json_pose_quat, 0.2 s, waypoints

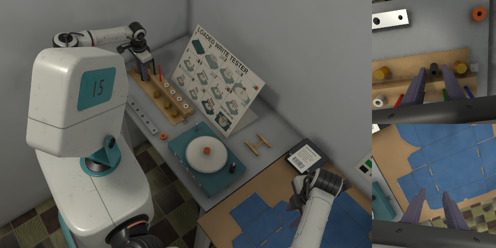R 497 -349 1040, 0 1 -100, -43 -90 -1, 40. L 443 561 861, 0 0 -100, -8 100 0, 36. Base. Camera 41 -422 1997, 31 46 -83, 85 -53 2
{"right": {"position": [0.497, -0.349, 1.040], "rotation": [0.004, -0.975, 0.223, -0.001], "gripper": 0.040}, "left": {"position": [0.443, 0.561, 0.861], "rotation": [0.002, -0.040, 0.999, 0.000], "gripper": 0.036}, "base": [0.000, 0.000, 0.000]}

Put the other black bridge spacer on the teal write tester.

{"right": {"position": [0.496, -0.349, 1.041]}, "left": {"position": [0.442, 0.561, 0.859], "rotation": [0.003, -0.040, 0.999, 0.000], "gripper": 0.000}}
